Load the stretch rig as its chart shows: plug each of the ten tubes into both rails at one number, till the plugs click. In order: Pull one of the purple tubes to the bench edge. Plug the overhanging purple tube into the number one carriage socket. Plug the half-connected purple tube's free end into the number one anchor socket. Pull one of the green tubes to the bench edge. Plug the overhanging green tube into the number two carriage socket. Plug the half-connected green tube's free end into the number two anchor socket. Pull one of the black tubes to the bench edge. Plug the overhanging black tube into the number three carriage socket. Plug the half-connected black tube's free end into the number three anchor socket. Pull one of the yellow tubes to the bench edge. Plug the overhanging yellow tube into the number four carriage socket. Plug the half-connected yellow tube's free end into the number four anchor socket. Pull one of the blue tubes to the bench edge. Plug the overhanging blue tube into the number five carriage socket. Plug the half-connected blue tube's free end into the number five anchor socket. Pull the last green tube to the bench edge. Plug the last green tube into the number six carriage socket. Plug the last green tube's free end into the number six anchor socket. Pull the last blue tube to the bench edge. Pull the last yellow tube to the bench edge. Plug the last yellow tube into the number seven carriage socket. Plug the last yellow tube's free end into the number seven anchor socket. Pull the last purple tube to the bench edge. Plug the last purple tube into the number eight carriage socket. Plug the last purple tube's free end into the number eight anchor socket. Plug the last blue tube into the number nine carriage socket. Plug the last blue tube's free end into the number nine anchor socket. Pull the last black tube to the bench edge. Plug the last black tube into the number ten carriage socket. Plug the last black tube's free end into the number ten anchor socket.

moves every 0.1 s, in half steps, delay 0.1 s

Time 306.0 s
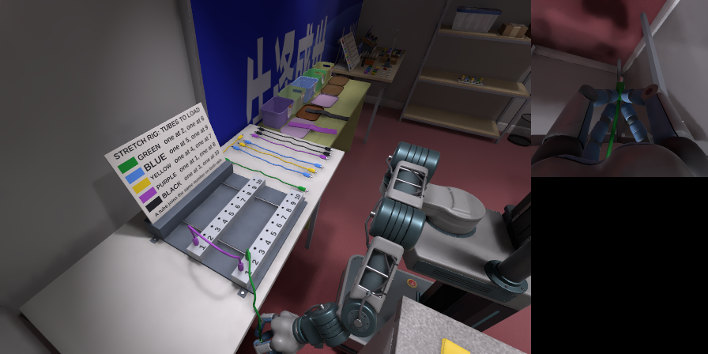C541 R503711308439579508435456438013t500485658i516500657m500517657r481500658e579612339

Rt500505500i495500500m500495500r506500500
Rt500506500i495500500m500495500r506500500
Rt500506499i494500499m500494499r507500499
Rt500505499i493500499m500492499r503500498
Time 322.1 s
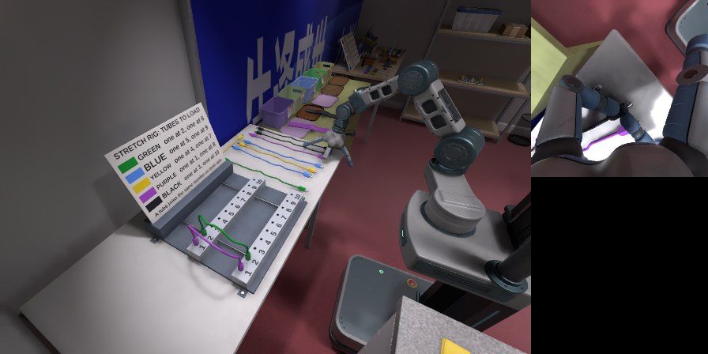C541 R583682498486599507452500412009t500486627i622500640m500514627r377500639e629570455

Rt500503499i495500504m500496498r505500504
Rt500503498i494500504m500495497r507500505
Ri493500505m500495496r507500505
Ri494500504m500494495r507500505
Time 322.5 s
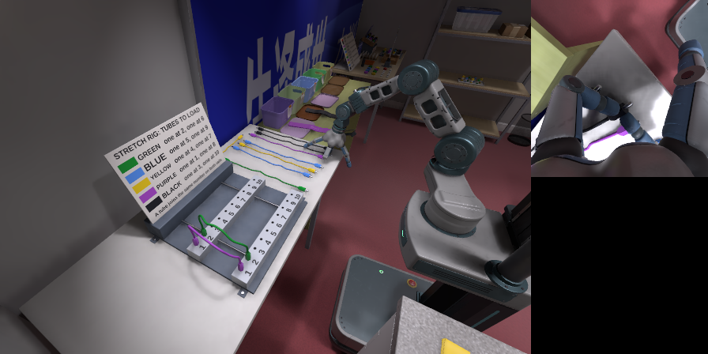C541 R583682498486599507452500412008t500487628i615500645m500514627r385500645e629570455

Rt500504497i495500504r507500505
R500492500t500504496i494500504r507500505
R502480498i493500504m500493494r507500505
R510466494502500502500i493500504r507500504
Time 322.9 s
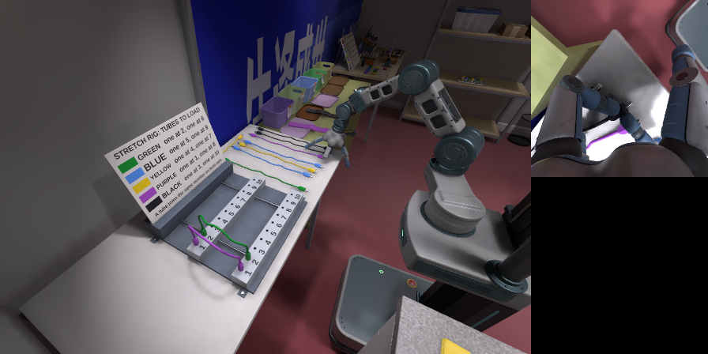C541 R583681498486599507452500412008t500487627i608500650m500514627r391500650e629570455

R520458488i493500504r505500503
R544472475502502504500
R565492463502502506500i495500503r505500502
R579506457504500508500e567476467
